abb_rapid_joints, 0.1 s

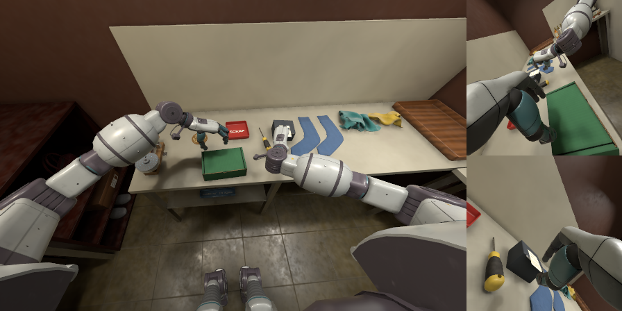R joints 39 50 -65 111 -31 -87 81, 653 -326 108, 47 -51 -72, 76 -18 63, 16, tips 21 32 153, 23 83 155, 9 55 93. L joints 52 41 -55 103 84 -59 -34, 602 40 157, 0 -17 -99, -21 96 -16, 80, tips 22 -8 153, 30 -108 155, 6 -109 154. Torso joints 562. Base. Camera 109 -6 733, 58 -5 -81, -9 -100 0
T_ROB_R: MoveAbsJ [38.8,49.9,-65.4,111.5,-30.8,-86.6,80.8], vmax, fine, tool0;
T_ROB_R: g_MoveTo 16.4;
T_ROB_R: Set_thumb [21.0,32.3,153.3];
T_ROB_R: Set_index [23.1,83.3,154.9];
T_ROB_R: Set_middle [8.8,54.8,92.6];
T_ROB_L: MoveAbsJ [52.4,41.2,-54.9,102.9,84.2,-58.7,-34.1], vmax, fine, tool0;
T_ROB_L: g_MoveTo 80.2;
T_ROB_L: Set_thumb [21.6,-7.9,153.3];
T_ROB_L: Set_index [29.9,-108.3,154.6];
T_ROB_L: Set_middle [5.7,-108.6,154.4];
Set_torso [562.2];
Set_base [0.0,0.0,0.0];

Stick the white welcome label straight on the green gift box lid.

T_ROB_R: MoveAbsJ [36.6,48.0,-64.6,107.9,-37.9,-90.4,87.5], vmax, fine, tool0;
T_ROB_R: g_MoveTo 16.1;
T_ROB_R: Set_thumb [21.8,32.5,153.0];
T_ROB_R: Set_index [23.1,83.6,155.0];
T_ROB_R: Set_middle [8.7,54.8,92.7];
T_ROB_L: MoveAbsJ [52.3,41.2,-54.9,102.9,84.3,-58.8,-34.3], vmax, fine, tool0;
T_ROB_L: g_MoveTo 80.6;
T_ROB_L: Set_thumb [21.4,-7.9,153.4];
T_ROB_L: Set_index [29.8,-108.6,154.6];
T_ROB_L: Set_middle [6.5,-108.5,154.4];
Set_base [0.0,-0.1,0.0];
